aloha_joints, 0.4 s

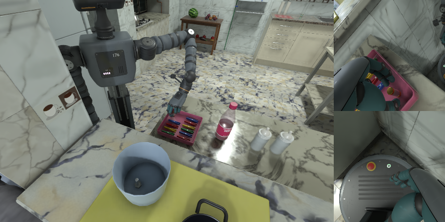R joints -12 4 -21 32 66 -17 -5, 75 -62 483, -42 62 -66, 68 -26 -68, 96, tips 15 -12 123, 21 106 124, 4 106 125, -13 107 122, -28 104 102. L joints 66 108 -104 128 112 -33 -67, 236 277 877, 0 0 -100, -47 88 0, 32, tips 15 -23 124, 23 -70 125, 7 -70 125, -10 -40 66, -21 -39 59. Torso joints 753. Camera 838 -12 1487, -69 28 -67, 36 93 2
[1.156, 1.879, -1.807, 2.241, 1.961, -0.580, -1.166, 0.33, 0.015, -0.023, 0.124, 0.023, -0.070, 0.125, 0.007, -0.070, 0.125, -0.010, -0.040, 0.066, -0.021, -0.039, 0.059, -0.218, 0.063, -0.372, 0.553, 1.151, -0.297, -0.080, 1.00, 0.015, -0.012, 0.123, 0.021, 0.106, 0.124, 0.004, 0.106, 0.125, -0.013, 0.107, 0.122, -0.028, 0.104, 0.102, 0.753]

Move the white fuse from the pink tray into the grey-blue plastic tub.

[1.157, 1.879, -1.808, 2.240, 1.963, -0.580, -1.169, 0.21, 0.015, -0.030, 0.124, 0.023, -0.065, 0.125, 0.007, -0.063, 0.125, -0.010, -0.040, 0.065, -0.021, -0.039, 0.060, -0.218, 0.063, -0.372, 0.553, 1.151, -0.297, -0.079, 1.00, 0.015, -0.012, 0.123, 0.021, 0.106, 0.124, 0.004, 0.106, 0.125, -0.013, 0.107, 0.122, -0.028, 0.104, 0.102, 0.753]
